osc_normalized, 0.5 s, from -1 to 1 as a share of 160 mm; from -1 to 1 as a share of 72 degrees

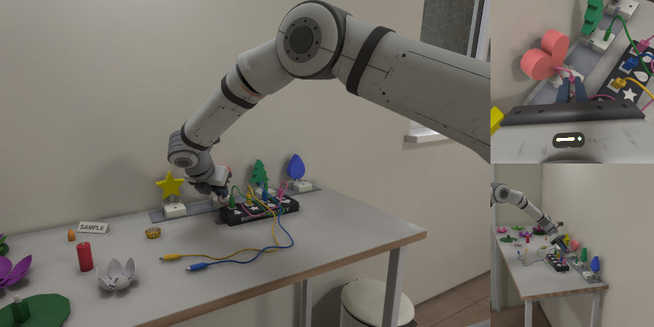R 753 264 51, 54 -47 -70, -67 -75 -1, 10. Camera -40 432 339, 93 -28 -25, -29 -96 -2

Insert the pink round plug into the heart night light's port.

[0.004, -0.004, -0.067, 0.003, 0.001, 0.001, 1.00]
